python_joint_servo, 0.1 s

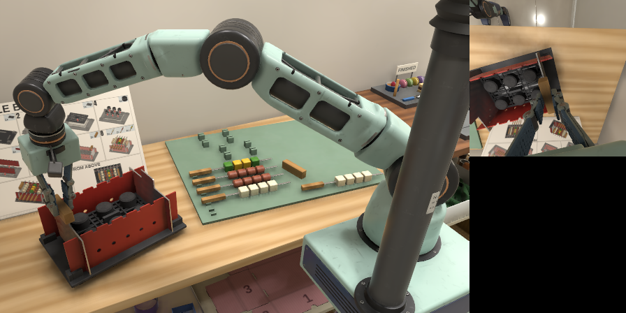R joints -56 55 1 55 -8 62 44, 441 561 1008, 17 5 -98, -28 96 0, 19. Torso joints 420. Base. Camera -366 534 1575, 76 -37 -53, -43 -90 1
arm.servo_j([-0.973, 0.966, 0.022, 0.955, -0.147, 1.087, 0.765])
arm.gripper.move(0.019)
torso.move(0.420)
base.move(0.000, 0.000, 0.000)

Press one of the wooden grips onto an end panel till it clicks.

arm.servo_j([-0.974, 0.977, 0.021, 0.964, -0.147, 1.067, 0.768])
arm.gripper.move(0.000)
